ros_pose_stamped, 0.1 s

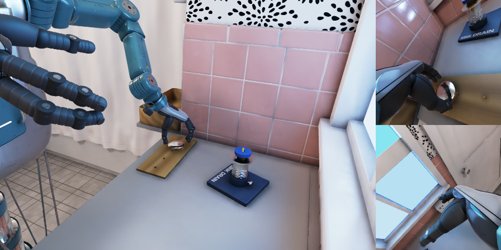R 476 -20 395, 57 75 -33, 67 -66 -34, 96, tips 15 -12 123, 21 106 124, 4 106 125. L 336 472 38, 1 1 -100, -75 -67 -1, 65, tips 15 -7 124, 24 -87 126, 6 -87 126. Base. Camera 695 -228 469, -38 82 -43, 90 43 3
right_pose: {position: {x: 0.4765, y: -0.0201, z: 0.3953}, orientation: {x: -0.784, y: -0.221, z: -0.462, w: 0.349}}
right_gripper: {position: 0.0960}
right_thumb: {thumb_x: 0.0150, thumb_y: -0.0120, thumb_z: 0.1231}
right_index: {index_x: 0.0212, index_y: 0.1056, index_z: 0.1242}
right_middle: {middle_x: 0.0041, middle_y: 0.1063, middle_z: 0.1253}
left_pose: {position: {x: 0.3360, y: 0.4718, z: 0.0380}, orientation: {x: -0.913, y: 0.409, z: -0.002, w: 0.005}}
left_gripper: {position: 0.0650}
left_thumb: {thumb_x: 0.0151, thumb_y: -0.0066, thumb_z: 0.1244}
left_index: {index_x: 0.0235, index_y: -0.0865, index_z: 0.1256}
left_middle: {middle_x: 0.0059, middle_y: -0.0867, middle_z: 0.1256}
base: {forward: 0.0000, left: 0.0000, turn_left: 0.000}

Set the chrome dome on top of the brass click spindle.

right_pose: {position: {x: 0.4763, y: -0.0201, z: 0.3955}, orientation: {x: -0.784, y: -0.221, z: -0.462, w: 0.350}}
left_pose: {position: {x: 0.3356, y: 0.4709, z: 0.0230}, orientation: {x: -0.913, y: 0.409, z: -0.002, w: 0.005}}
left_thumb: {thumb_x: 0.0151, thumb_y: -0.0065, thumb_z: 0.1244}
left_index: {index_x: 0.0240, index_y: -0.0860, index_z: 0.1256}
left_middle: {middle_x: 0.0058, middle_y: -0.0862, middle_z: 0.1256}
base: {forward: -0.0001, left: 0.0001, turn_left: 0.000}
